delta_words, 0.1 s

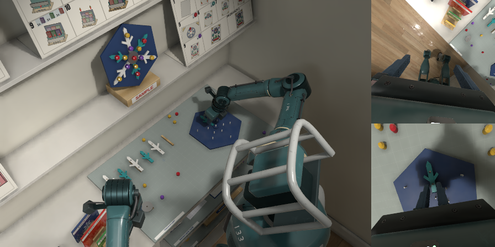R 105 1310 1097, -19 96 19, 69 0 72, 18. L -155 966 423, 0 100 0, 27 0 96, 110. Base. Camera 1354, -1 77 64, 100 1 0

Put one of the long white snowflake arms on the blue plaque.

R left 3 up 16 near 3 tipaway 0 L right 0 B500500500
